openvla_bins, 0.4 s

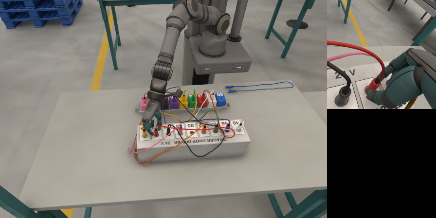R -29 80 789, 23 82 53, -72 51 -47, 10, tips 13 23 104, 13 55 105, 5 37 61. Base. Camera 748, -1 -69 -72

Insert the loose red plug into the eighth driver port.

123 89 95 128 128 128 45 128 127 128 128 129 129 128 128 129 128 128 128
